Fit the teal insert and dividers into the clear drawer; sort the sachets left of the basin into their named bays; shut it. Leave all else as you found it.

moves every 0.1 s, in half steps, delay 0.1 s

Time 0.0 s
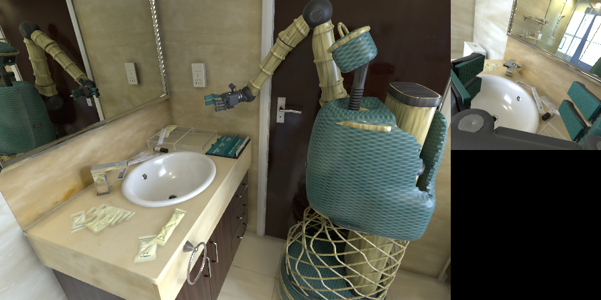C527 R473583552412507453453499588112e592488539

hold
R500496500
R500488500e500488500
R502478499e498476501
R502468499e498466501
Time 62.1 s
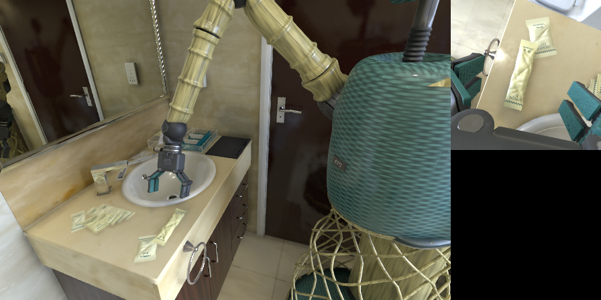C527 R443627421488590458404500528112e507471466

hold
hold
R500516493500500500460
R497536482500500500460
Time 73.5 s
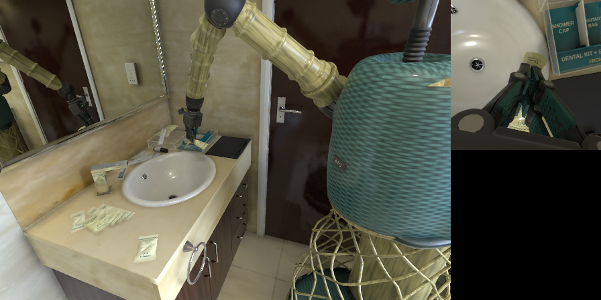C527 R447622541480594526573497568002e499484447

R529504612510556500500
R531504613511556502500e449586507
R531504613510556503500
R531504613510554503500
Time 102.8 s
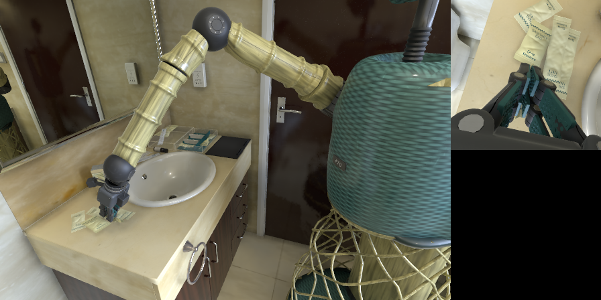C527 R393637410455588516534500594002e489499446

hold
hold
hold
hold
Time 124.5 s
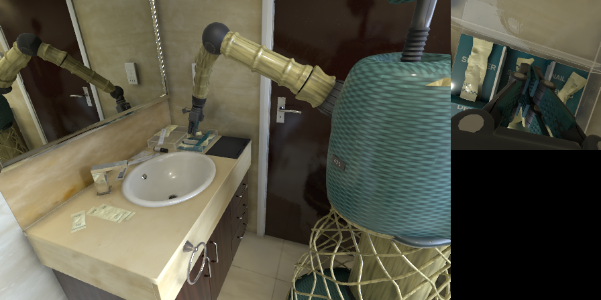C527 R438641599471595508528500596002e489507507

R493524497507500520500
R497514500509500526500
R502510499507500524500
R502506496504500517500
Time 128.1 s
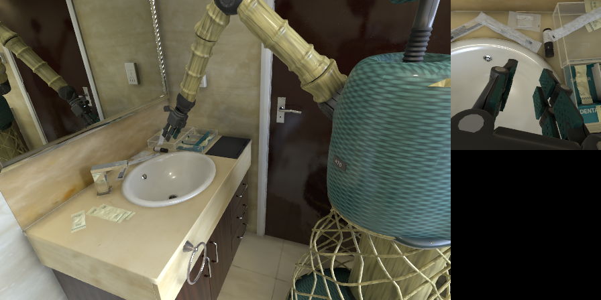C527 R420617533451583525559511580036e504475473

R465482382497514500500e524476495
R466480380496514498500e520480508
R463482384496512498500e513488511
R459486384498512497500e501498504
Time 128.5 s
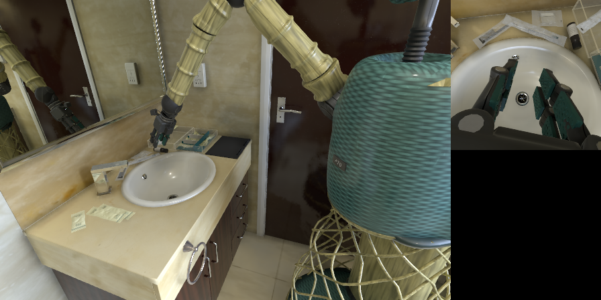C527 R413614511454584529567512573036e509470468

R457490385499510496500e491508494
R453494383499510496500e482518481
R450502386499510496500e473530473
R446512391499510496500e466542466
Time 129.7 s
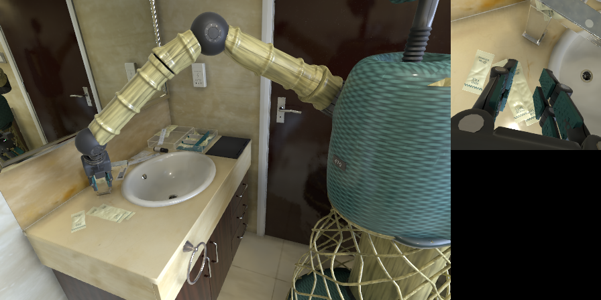C527 R375623436472587539583502555036e487502445

R452522426502506499500
R463514441500504500500
R476506460500502500500
R490500483
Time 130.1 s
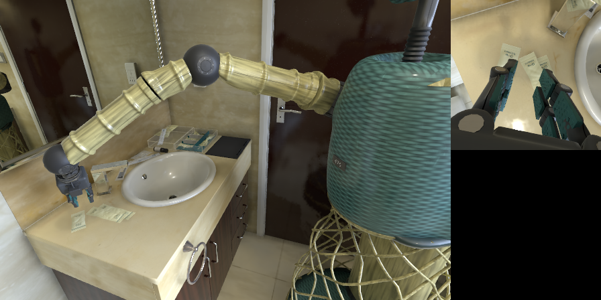C527 R365628421475588541586500552036e481522436

hold
hold
hold
B503500500
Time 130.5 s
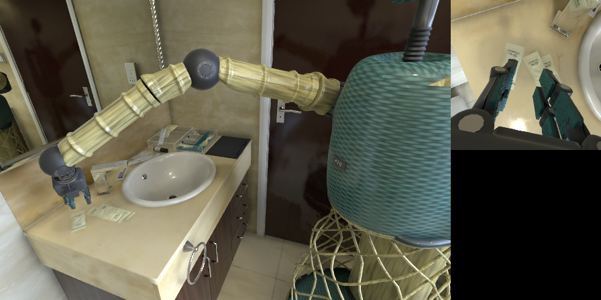C527 R365628420475587541586500552036e481525434

B513500500
B526500500
B533500500
B531500500
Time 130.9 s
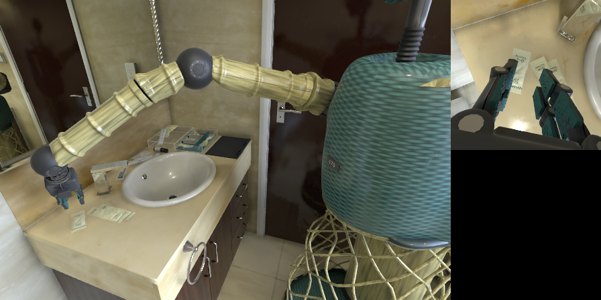C527 R357627418475587541585500552036e475524433

B521500500
hold
hold
hold
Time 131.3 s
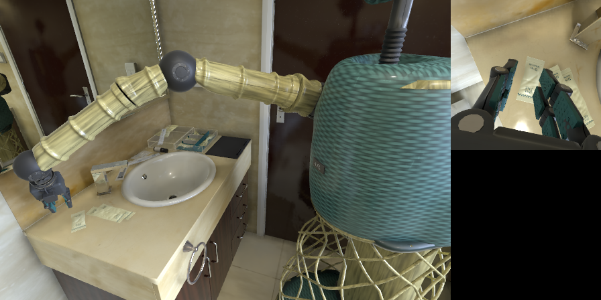C527 R349629417475588542586499552036e466524431

hold
hold
hold
hold
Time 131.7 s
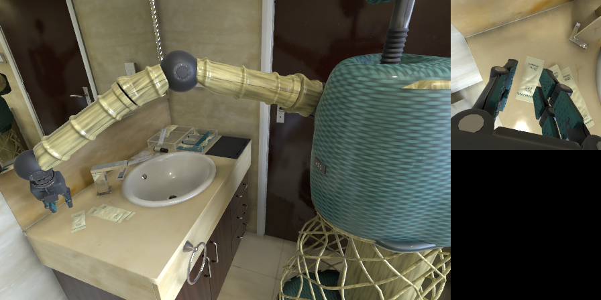C527 R350628417475588541586500552036e466525431

hold
hold
hold
R503516510500500500522
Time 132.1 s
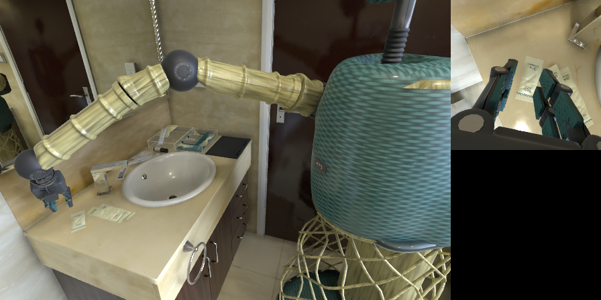C527 R350628417475587541586500552036e466525431

R504538522500502500500
R502564533
R501574539500502500500
R500570532
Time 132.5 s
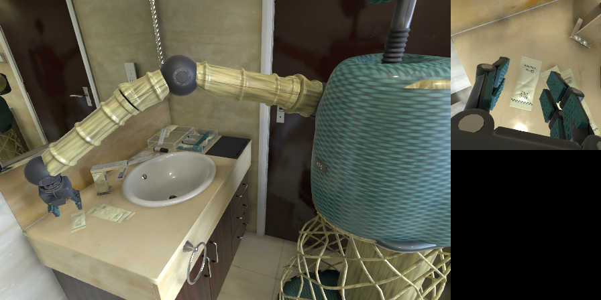C527 R350636421475588542586500551058e465528433

R501560519
R502546506
R503534500
R502516499
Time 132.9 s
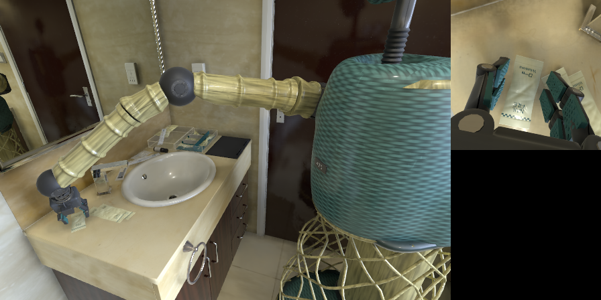C527 R350650426476588542586500551058e462536434

hold
hold
R500502500500502500460
R500502500500502500460
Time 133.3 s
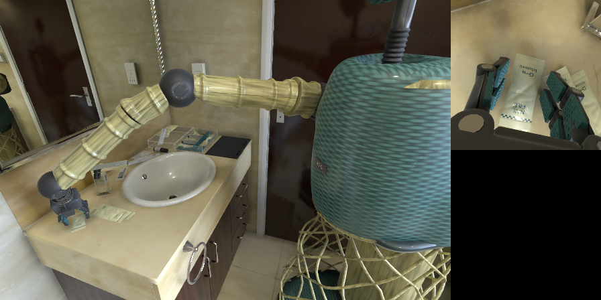C527 R350651426476587542586500550058e462538434

R500502500500500500460
R501506502500500500460
R500508500500500500490
R500506500500500500495
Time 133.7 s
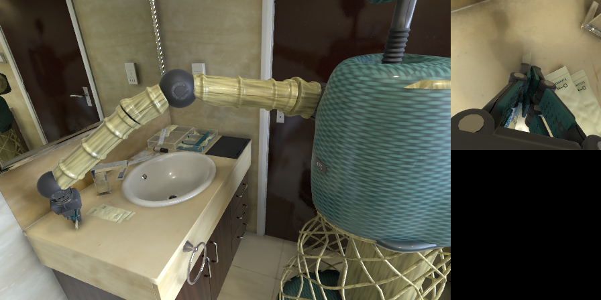C527 R351651426476588542587500550002e462538434

R500508500
hold
hold
hold
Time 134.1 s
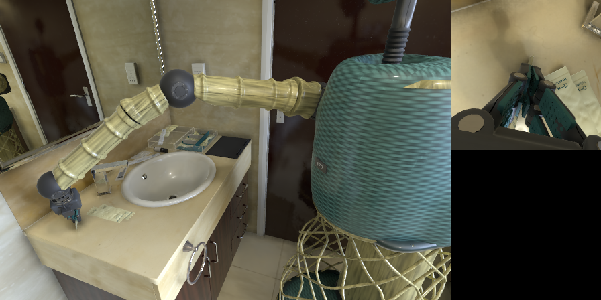C527 R350651426476588542587500550001e462538434

hold
R501504502
R501494502
R501470502
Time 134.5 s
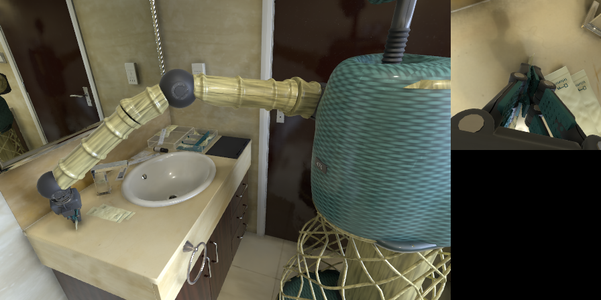C527 R350651426476588542587500550002e462538434

R500442500
R500430497
R502440499
R500468500500500500500
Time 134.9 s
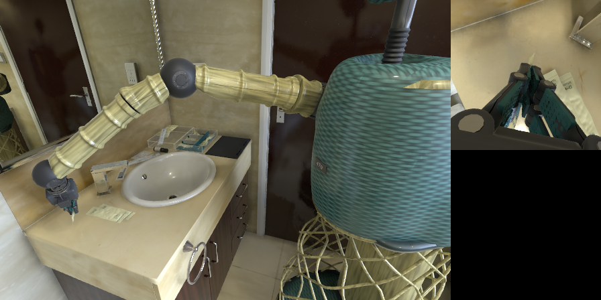C527 R351639426476588542587500550002e464530434

hold
hold
hold
hold
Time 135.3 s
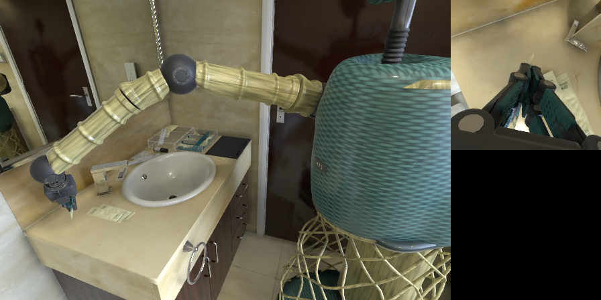C527 R351637426476588542587500550002e464528435

hold
hold
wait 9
R501472502
R507446507500498500500
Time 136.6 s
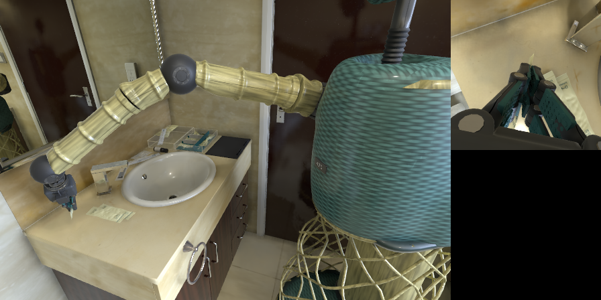C527 R350637426476588542587500550001e464528435

R528432529498496501500
R553436553495492503500e535384546
R574444565495490506500e548368554
R590454568493488507500e558370550
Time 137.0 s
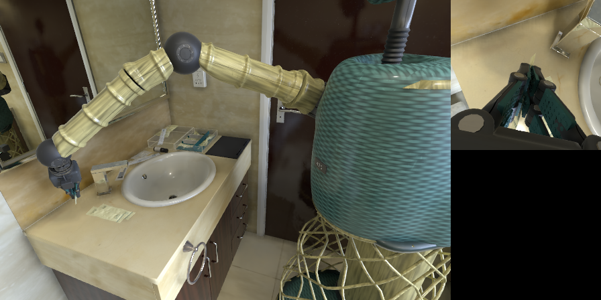C527 R356625432473588540585502553001e469510440

R598458565492488506500
R601458563493490505500
R598458565493492505500
R595458565494492502500
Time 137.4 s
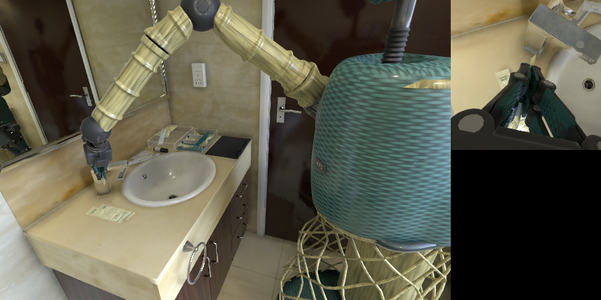C527 R377615447464587532579511560001e484482449

R595460567494490502500
R592464574495490503500
R589470579496490505500
R583476586496488505500
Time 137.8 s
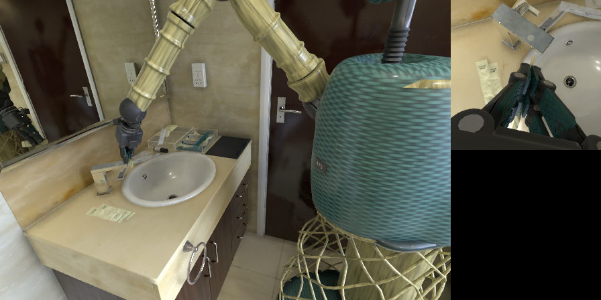C527 R398606462458587525574516565001e500464456

R575486594499486506500
R564496604500486507500
R552510610500488507500
R541518613503486508500
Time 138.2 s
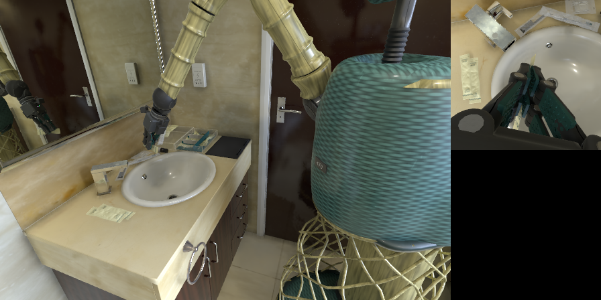C527 R414603483452585518566522572001e511456455

R530524614505486507500e454546447
R521528615506488505500e445548488
R517532620506488505500e438550520
R514532620506488505500e439548539
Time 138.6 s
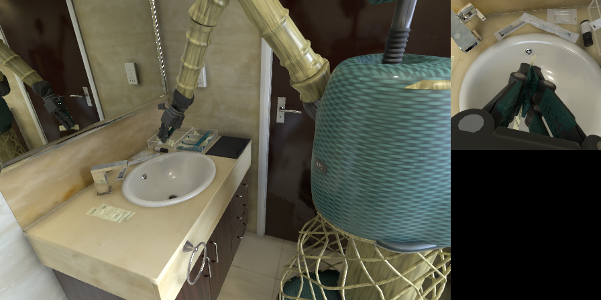C527 R422608508446583515556523579001e503464447

R513532618508490501500e446544556
R515530617509492499500e454540567
R519528619509494496500e465534574
R522524620510494493500e474530577
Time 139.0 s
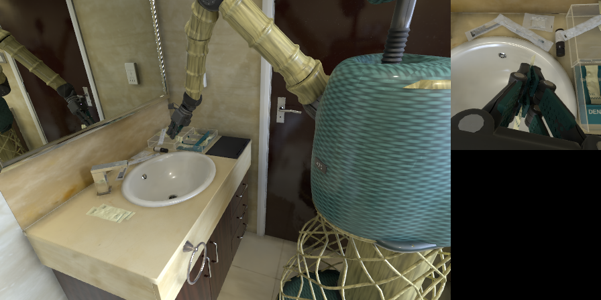C527 R425615535444582514549519585001e491473460

R526518619510496490500e481524577
R531514618512498486500e486522574
R532510617513500483500e489522564
R535508618512500482500e487528554
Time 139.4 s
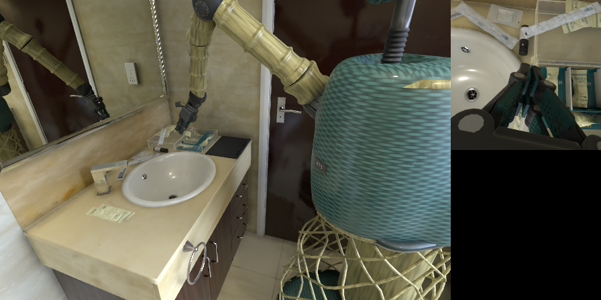C527 R430619562450584518547509588001e486479478

R533506619512502479500
R532508620511502477500
R526512619511502477500
R521518618512502479500
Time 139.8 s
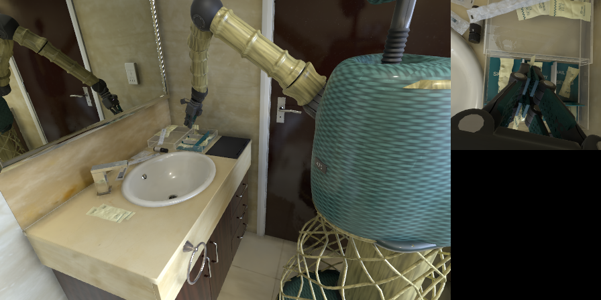C527 R438621589463590525548495588001e482487489

R520530611510500483500
R518544598508498487500
R513564560503498493500
R501578519498500497500e489552543
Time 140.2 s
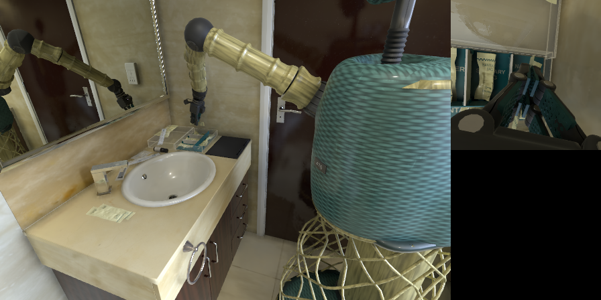C527 R442628613476592531546483587001e474505499

R494570499496502501500e494538536
R495554496493500505500e504524539
R493532497499498516500e528488556
R494516499503496525500e551458574
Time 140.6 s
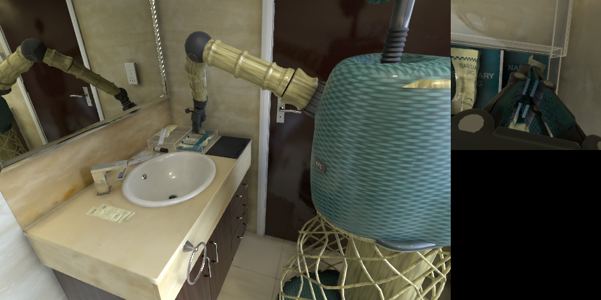C527 R442643616477593528546485588001e472514508

R499508498503496525500e559450576
R503504498502498520500e550464563
R502500496504500512500
hold
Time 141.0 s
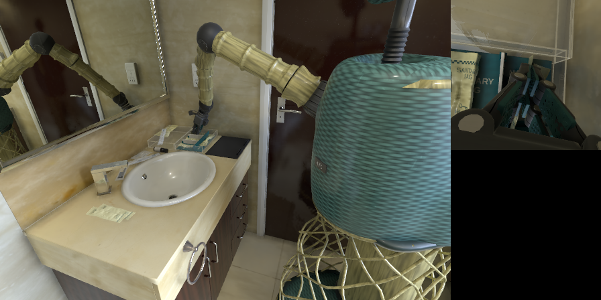C527 R441647617461587529546491588001e483506522

R500498497
hold
hold
R500498500
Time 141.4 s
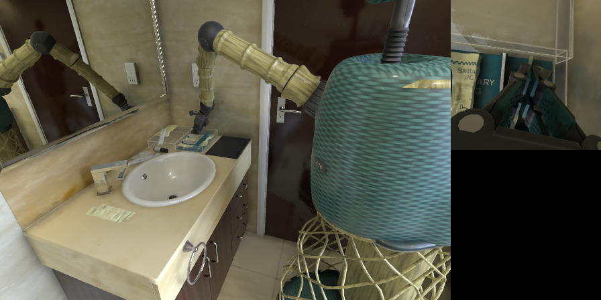C527 R441647616460586530546491588001e483505523

hold
hold
hold
hold
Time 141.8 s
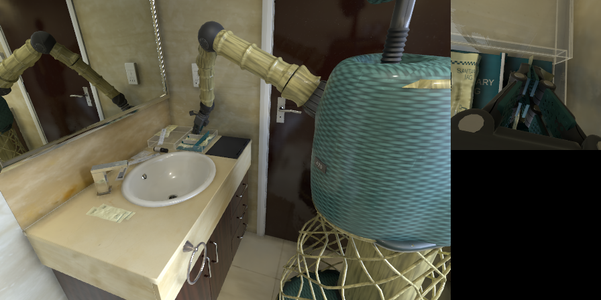C527 R441647616460586530546491588001e483505523

hold
hold
hold
hold
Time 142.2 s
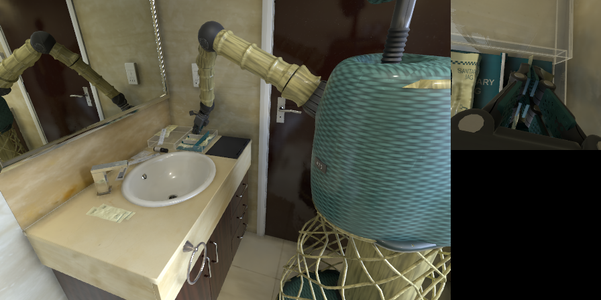C527 R441647616460586530546491588001e483505523

hold
hold
hold
hold
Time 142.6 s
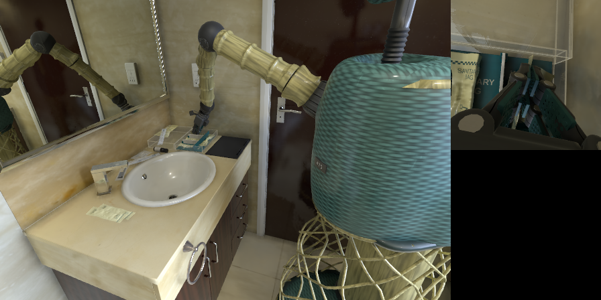C527 R441647616460586530546491588001e483505523

hold
hold
hold
R502498499500500500510
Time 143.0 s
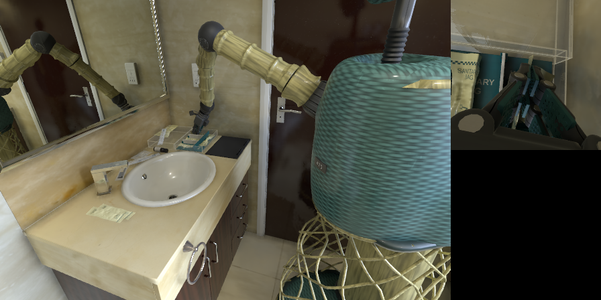C527 R441647616460586530546491588001e483505523

R502498499500500500508
hold
hold
R499490498
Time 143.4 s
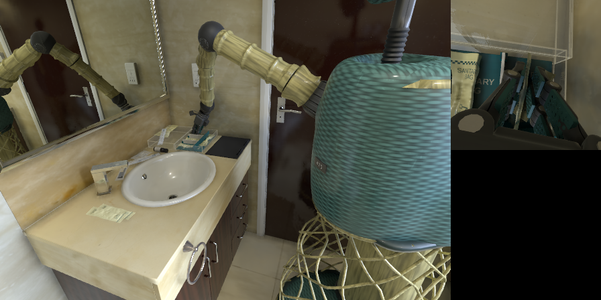C527 R441647616460586530546491588014e483505523

R499466498
R500438493e517456483
R498414480498498501500e519440464
R501406457e514434443
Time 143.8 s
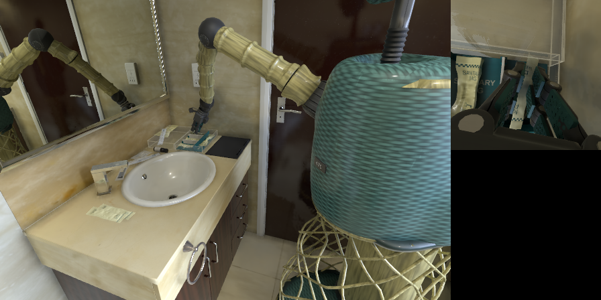C527 R441640616459586530546491588014e485500521

R511430419497502500500e514434433
R523460388494502499500
R528478374494502499500
R527486373496502501500
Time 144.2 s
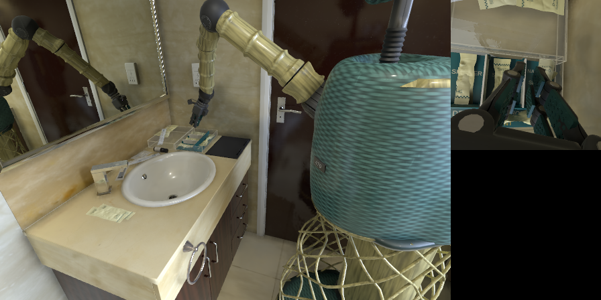C527 R443625601459587528547494588014e489485506

R521494374494502502500
R517498380493502500500e508466425
R514500379493502500500e509468420
R512494373493500500500
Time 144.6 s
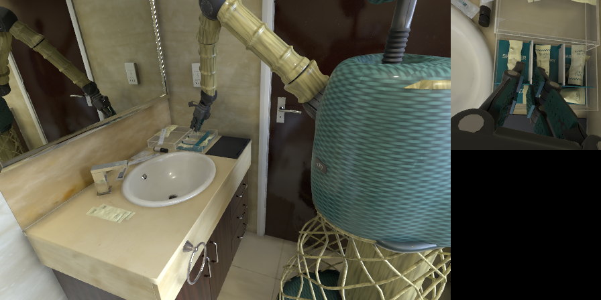C527 R448623573458587526548497588014e491476489

R512492369494500499500
R510494370493500497500
R505496373493500497500e526472423
R502496376492502496500e532470431
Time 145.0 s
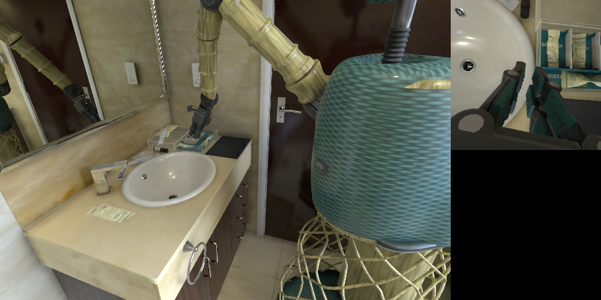C527 R451621546459588522549501587014e493471467

R498496374494500495500e535470438
R491498374494498495500e537472449
R481500374494498495500e537474459
R470502379495498496500
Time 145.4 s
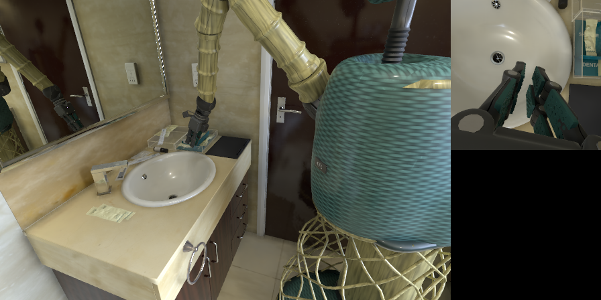C527 R450620518461590519549503587014e500465451

R456502384496496498500
R444504390496494498500
R428506396497492500500
R419508408501492502500
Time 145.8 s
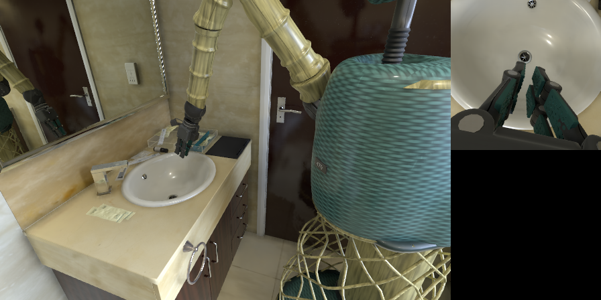C527 R441621492463591516547504588014e505462444

R410510412502490503500
R406510417502490503500
R403512422503490505500
R400514429502490506500
